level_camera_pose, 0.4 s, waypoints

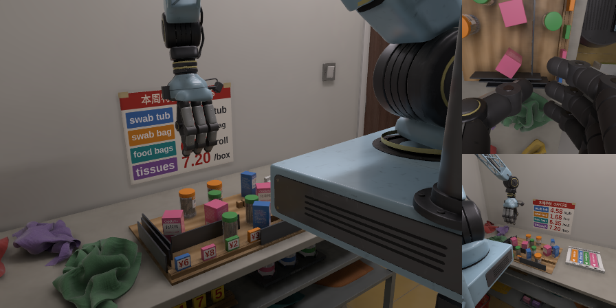R -104 211 831, 4 100 -6, 55 -8 -83, 14, tips 0 -20 176, 30 17 178, 0 17 178, -30 17 178. Camera 499, -1 28 96, 100 4 0
R474553458504600494555492417014t500500500i500500500m500500500r500500500

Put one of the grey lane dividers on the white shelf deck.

R474578458504600494555492417014
